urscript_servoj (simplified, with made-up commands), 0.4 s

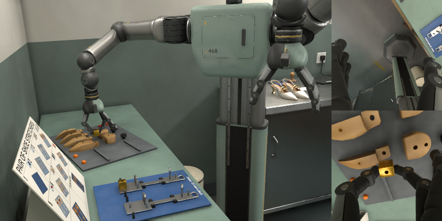R joints 89 108 -111 112 -69 -8 -49, 249 -574 939, -1 0 -100, -77 64 1, 19, tips 0 -20 144, 23 78 145, 0 17 146, -23 89 140. L joints 138 40 -130 110 -73 31 -118, 498 254 1208, 0 0 -100, 0 -100 0, 126, tips 0 76 145, 23 -74 147, 0 -74 147, -23 -74 147. Torso joints 850. Base. Camera 1325 354 1429, -85 -45 -29, -45 89 -4
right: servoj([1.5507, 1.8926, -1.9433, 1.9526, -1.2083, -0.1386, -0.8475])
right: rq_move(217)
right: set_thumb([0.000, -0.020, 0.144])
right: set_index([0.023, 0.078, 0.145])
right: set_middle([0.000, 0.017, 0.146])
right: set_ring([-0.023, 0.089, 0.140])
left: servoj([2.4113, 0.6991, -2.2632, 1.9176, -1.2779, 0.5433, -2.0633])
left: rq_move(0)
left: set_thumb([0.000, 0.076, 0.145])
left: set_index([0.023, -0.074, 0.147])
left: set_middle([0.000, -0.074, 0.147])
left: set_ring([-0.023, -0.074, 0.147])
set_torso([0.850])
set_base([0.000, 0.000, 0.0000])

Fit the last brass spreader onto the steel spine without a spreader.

right: servoj([1.5374, 1.6548, -1.9355, 2.0340, -1.2143, -0.1654, -0.5084])
right: rq_move(247)
right: set_thumb([0.000, -0.001, 0.136])
right: set_middle([0.000, -0.013, 0.130])
left: servoj([2.4121, 0.7005, -2.2629, 1.9195, -1.2779, 0.5431, -2.0625])
set_base([0.000, 0.000, 0.0004])
